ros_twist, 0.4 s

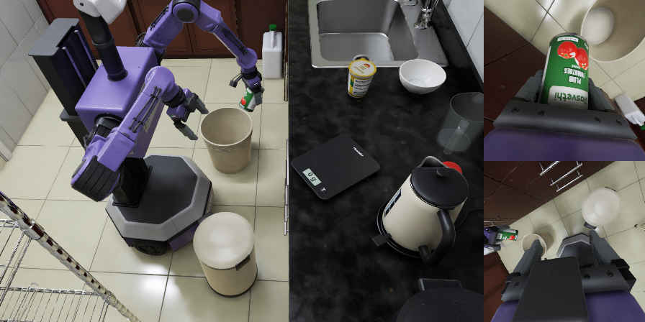R 343 -119 851, 37 11 -92, -18 -97 -18, 94. L 467 302 596, 11 2 -99, -56 82 -5, 76. Camera 661 -913 1707, -14 60 -79, 99 14 -7

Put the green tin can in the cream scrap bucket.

right_twist: {linear: {x: 0.000, y: 0.000, z: 0.000}, angular: {x: 0.00, y: 0.00, z: 0.00}}
right_gripper: {position: 0.094}
left_twist: {linear: {x: -0.092, y: 0.055, z: -0.216}, angular: {x: -0.02, y: 0.12, z: 0.29}}
left_gripper: {position: 0.066}
